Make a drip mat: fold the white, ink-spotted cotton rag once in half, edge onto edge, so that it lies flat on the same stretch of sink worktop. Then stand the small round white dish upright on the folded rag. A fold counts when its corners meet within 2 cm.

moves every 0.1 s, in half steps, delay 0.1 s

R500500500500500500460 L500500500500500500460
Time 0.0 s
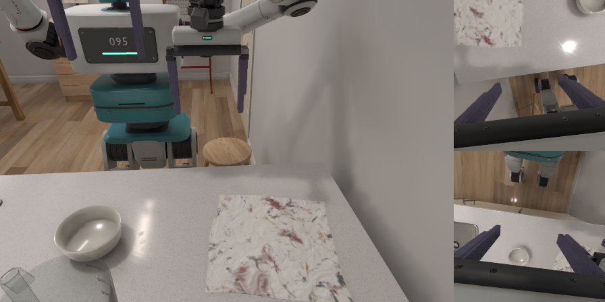C533 R438541400500600500600500508128e369488427 L490569396500600500400500492128e543515448

R521510502503510497460 L516504494500492500460
R552524505508528490460 L537512483500478500460
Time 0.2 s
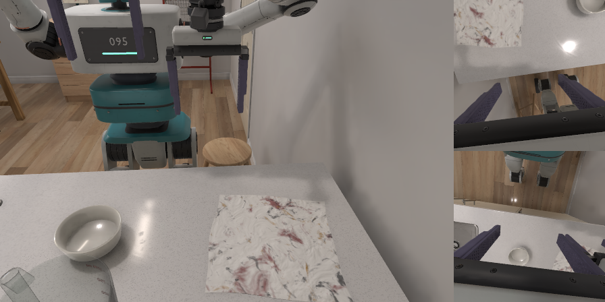C533 R438541400501600500600499507128e369488427 L490569395500600500400500491125e543515448

R581542504514542486460 L561522474500468500460
R596556499519550482460e545526480 L577528465500460500460
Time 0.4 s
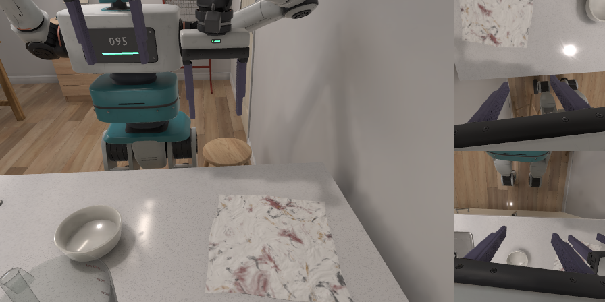C533 R445544401505600504600495493090e372489425 L496571393500600500402500481081e544516449

R598566493519554480460 L585530462500458500460
R594570487519556482460 L588532461500458500470
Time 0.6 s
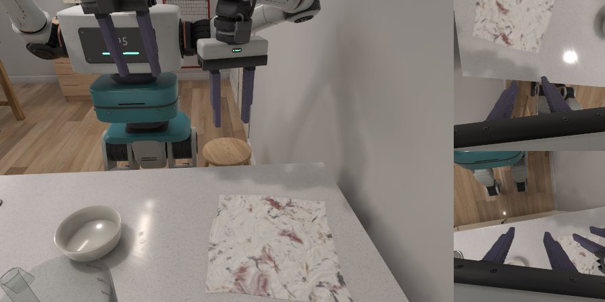C533 R456551400513599510596490473054e377492423 L505574389500600500406500465043e546519450

R591574480517556481477 L590534462498458499500e510516506
R587578474517556479500 L590536462499458497500
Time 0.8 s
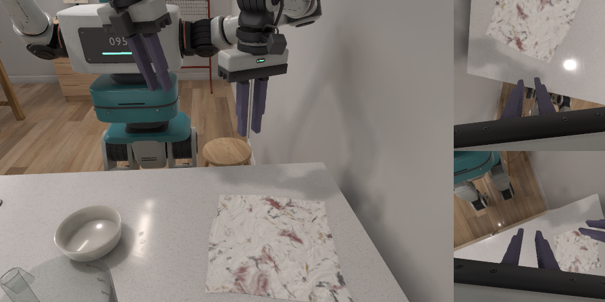C533 R466559399522597513587487453024e382496420 L515578385499600500413500450024e548521451

R580580469517556479500 L587536463499458497500
R575580460517556479500e521542476 L585540462500456500500
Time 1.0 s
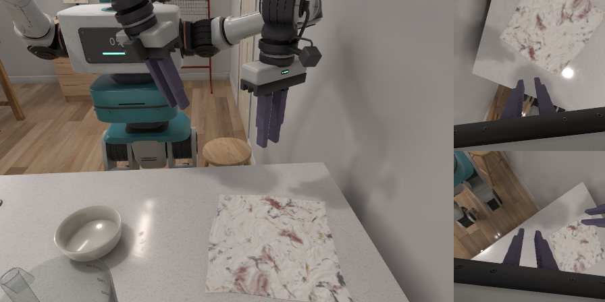C533 R476568396532594514574485434024e385501417 L525582380500600500422500437024e548523451

R571580454517556479500e520544478 L581540462498456499500
R567578450517558479500e520546478 L577542465499456497500
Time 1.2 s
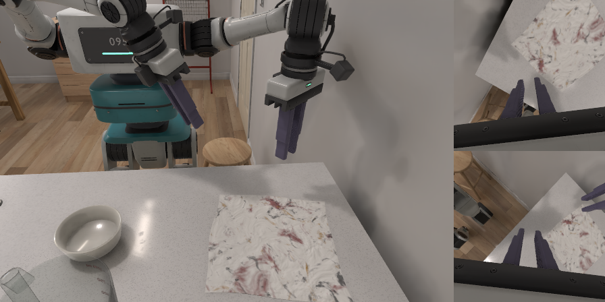C533 R484577391541590513557485419024e388506415 L534586376499600500435500424024e549525450

R560574445520558478500 L570544468499456497500
R553568442518558477500e510552476 L559546473498456499500
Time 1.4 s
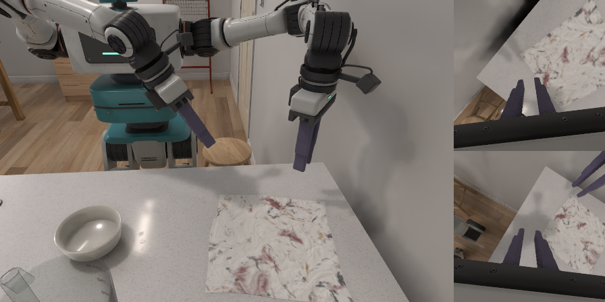C533 R491586386550586509537488408024e390511412 L543591373500600501448500414024e548527448

R543558444517556481500e507550479 L546544478498458499500
R532546450515548485500e504544484 L535538484498464499500
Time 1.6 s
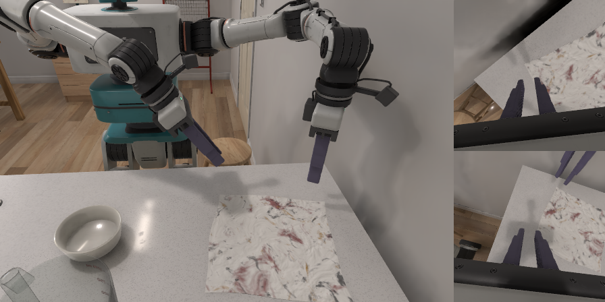C533 R497593379558581503515493401024e392518410 L549596370500600500464500407024e547529446

R520540463510534487500e505534489 L522534490500474500500
R509540478503518493500e501526492 L511532494500488500500
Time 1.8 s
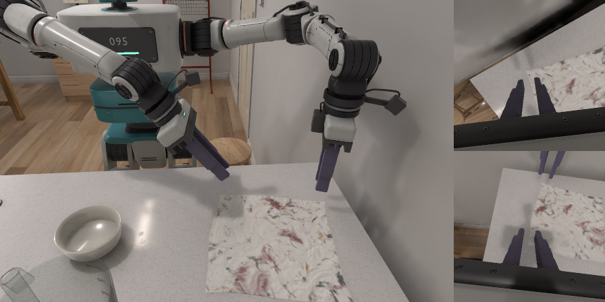C533 R500598374563578498498499400024e393523408 L552600368500600500476500403024e547531444

R503530493501508498500e500520494 L506524496499496497500
R501512498e499508497
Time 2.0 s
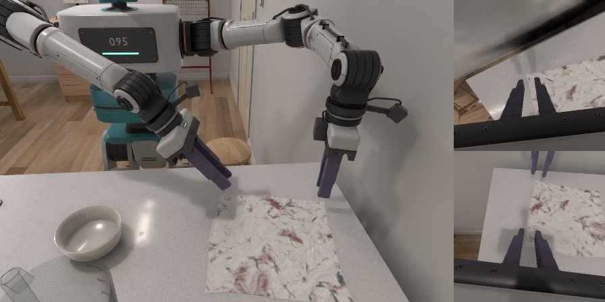C533 R501602373564577496493500400024e393526407 L553604368500600500479500402024e546532443

L502502501500500500500
hold
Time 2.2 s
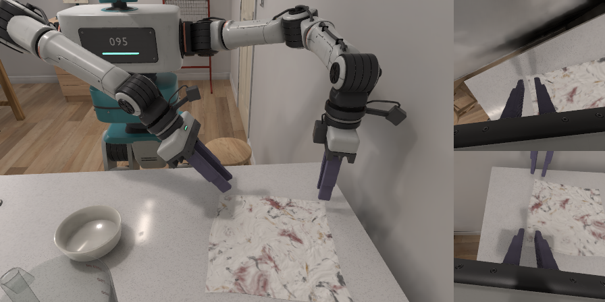C533 R501603373564577495492500400024e393527406 L554604368500600500480500402024e546533442

hold
R499510502 L497510503
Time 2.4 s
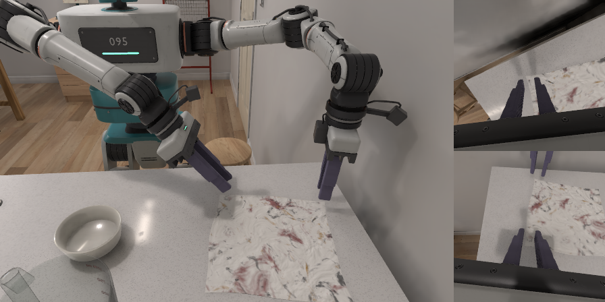C533 R501603373564577495492500400024e393527406 L554605368500600500480500402024e546533442

R498526504 L495526507
R500534504 L498532506
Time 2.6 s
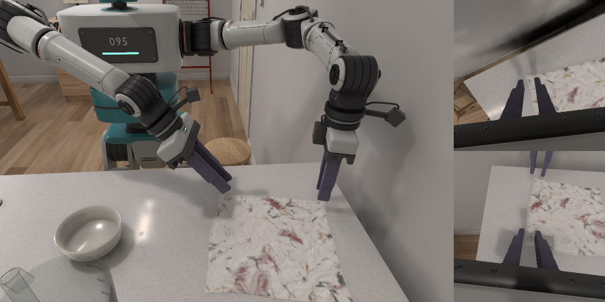C533 R501604373564577495492500400024e393527406 L553606368500600500480500402024e547533443

R501530503e497524492 L499528502
R499522502 L499522502
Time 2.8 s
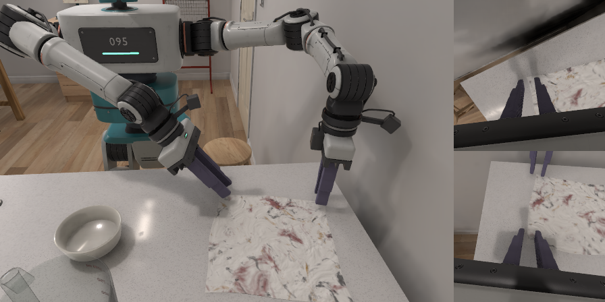C533 R501608373564577495492500400024e394529406 L553610369500600500480500402024e547534443

R498516499 L500516500
R500510500 L500510500
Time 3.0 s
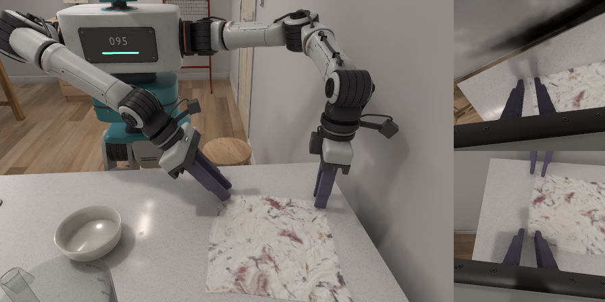C533 R501610373564577495492500400024e393532405 L553612369500600500480500402024e548535443

hold
hold
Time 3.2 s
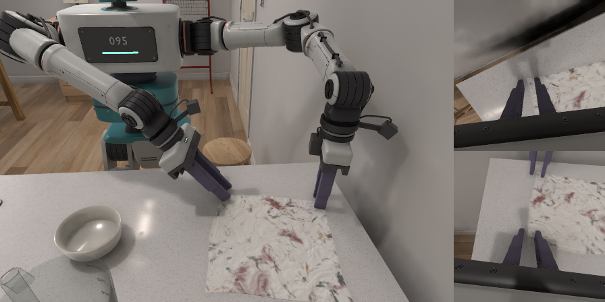C533 R501610373564576495492500400024e393532405 L553612369500600500480500402024e548535443

R499506502502500501488 L500504500500500500488
L501504503
R501506503e493512497
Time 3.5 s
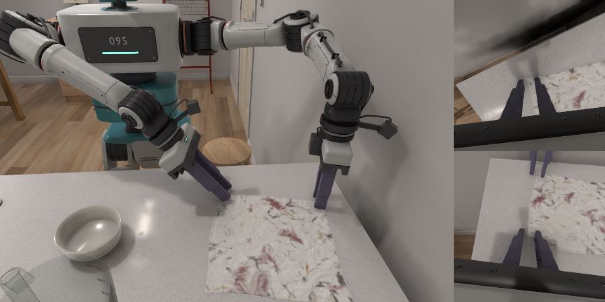C533 R501610373564576495492500400024e393532405 L553612369500600499480499402024e548535443

Re487528490
Re481536488
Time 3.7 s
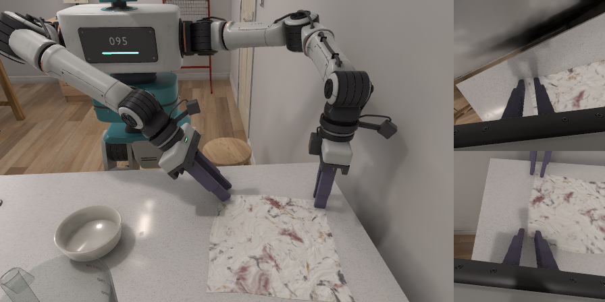C533 R501610373565576495492500400021e392533404 L553612369500600499480499402012e548536444

Re486540488
Re487538490
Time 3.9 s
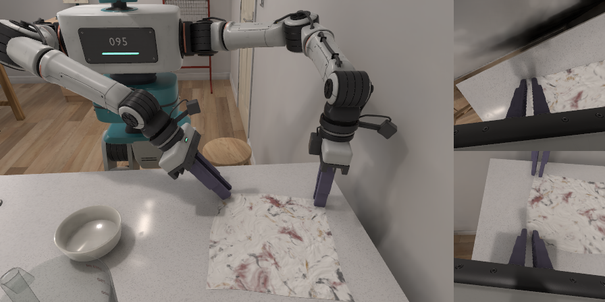C533 R501610373565576495492500400012e391537403 L553612369500600499480499402012e548536444

Re490540492
Re485546494
